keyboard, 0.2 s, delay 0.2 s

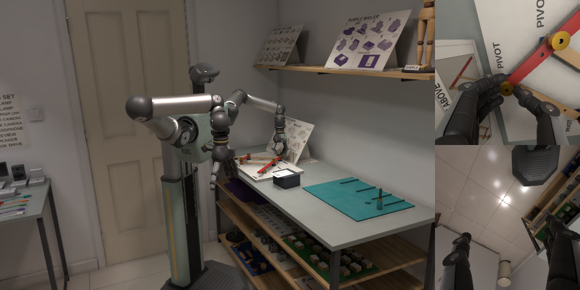R -6 505 1292, 0 100 -1, 52 1 86, 126, tips 0 -75 145, 23 74 147, 0 74 147, -23 74 147. L 390 728 2294, 0 100 -1, -99 0 -13, 19, tips 0 18 144, 23 -12 145, 0 -19 147, -23 -13 144. Base. Camera 800, -1 27 96, 100 5 0

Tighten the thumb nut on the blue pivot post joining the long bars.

L> e23 x15
